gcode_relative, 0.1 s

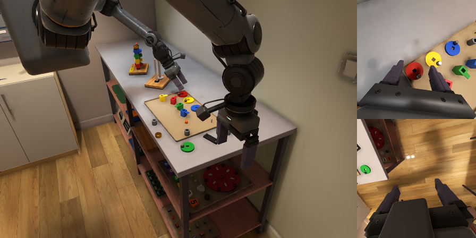R 346 -524 259, 0 0 -100, 0 -100 0, 94. L 562 215 69, 41 -35 -84, -64 -77 1, 66. Base. Camera 26 -896 686, 34 75 -57, 90 -43 -3

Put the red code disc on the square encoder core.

G4 P0
